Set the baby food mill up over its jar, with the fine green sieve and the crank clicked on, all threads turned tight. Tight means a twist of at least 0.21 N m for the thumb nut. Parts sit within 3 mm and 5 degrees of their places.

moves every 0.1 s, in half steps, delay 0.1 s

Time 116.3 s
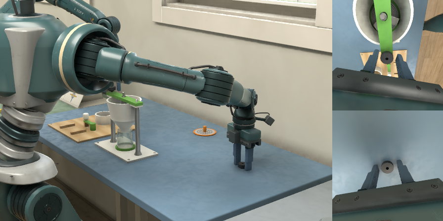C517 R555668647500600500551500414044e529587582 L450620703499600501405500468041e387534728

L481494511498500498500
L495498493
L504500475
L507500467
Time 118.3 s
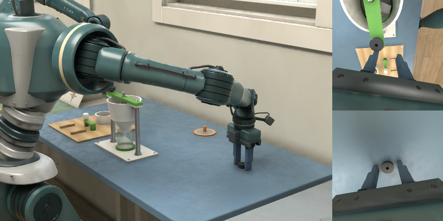C517 R555668647500600500551500414044e529587582 L443620707500600500405500468041e378534731

L527500490e529494490
L521500477
L514500468
L509500464
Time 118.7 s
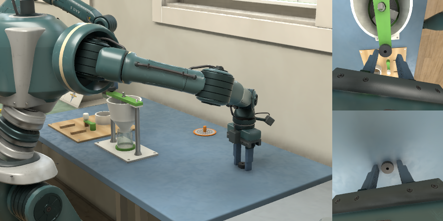C517 R555668647500600500551500414044e529587582 L448620705500600501405500467042e383534729

L503500465
L495502466
L486502470
L472502476
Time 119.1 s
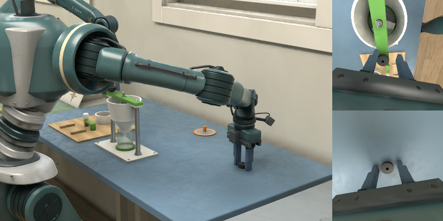C517 R555668647499600500551500414044e529587581 L449620699501600501405501468043e387533727

L464500487
L462500499
L469502511
L477502522
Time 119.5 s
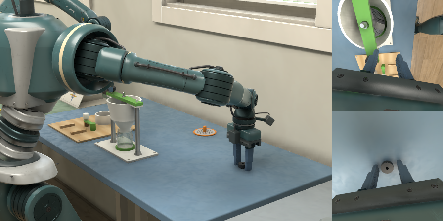C517 R555668647500600500551500414044e529587581 L443619696501600500405501469041e384532728

L482502531
L489500536
L495500535
L501500532
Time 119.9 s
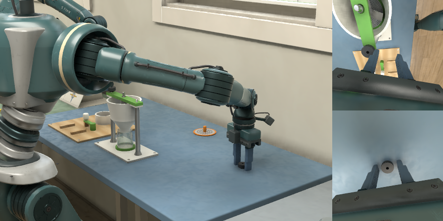C517 R555668647500600500551500414044e529587582 L439620701500600500405500468041e378532729

L510500529
L521500521
L528500512
L531500504
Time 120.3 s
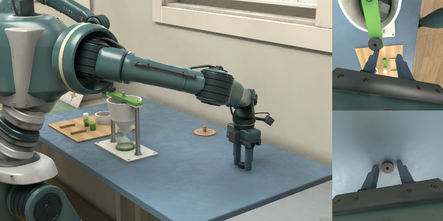C517 R555668647500600500551500414044e529587582 L442620706500600500405500468041e377534730

L529500494
L523500480
L516500471
L509500466
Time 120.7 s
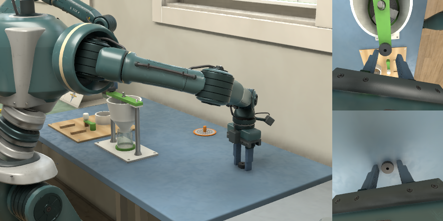C517 R555668647500600500551500414044e529587582 L448620706500600501405500467042e383534729

L505500467
L499500466
L489500469
L476500473
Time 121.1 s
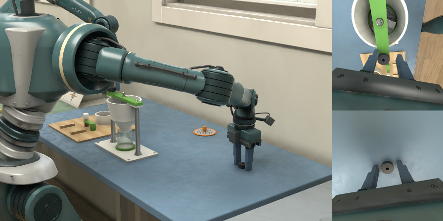C517 R555668647500600500551500414044e529587581 L450620700501600501405501468043e387533728

L475500477498494502500
L488500484499480504500
L509500491500472502500e518486485
L527502502500470500500e522490485
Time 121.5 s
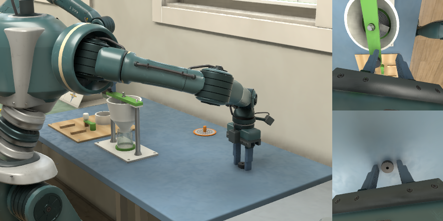C517 R555668647500600500551500414044e529587581 L447620695500600500408500460041e387532727

L527500516500470500500e515498494
L516500530500470500500
L505502534500470500500
L493506533500470500500
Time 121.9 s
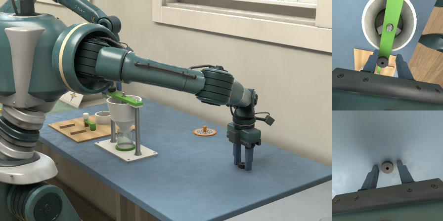C517 R555668647500600500551500414044e529586582 L452620699500600500420500440041e390531725

L490506526500476500500
hold
hold
L500500500500500500500
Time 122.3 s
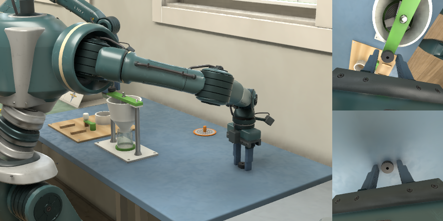C517 R555668647500600500551500414044e529587582 L450621704500600500428500430041e388531726

L500500500
L500500500500500500460
L500500500500500500460
L500500500500500500465
hold
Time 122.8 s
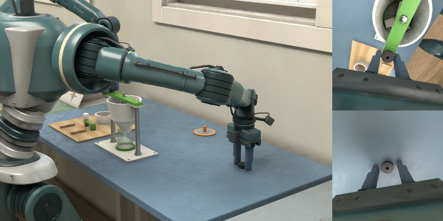C517 R555668647500600500551500414044e529587582 L450621704500600500429500430026e388531726

hold
hold
L500500500500512500500
L500498500500536500500
L500498500500564500500
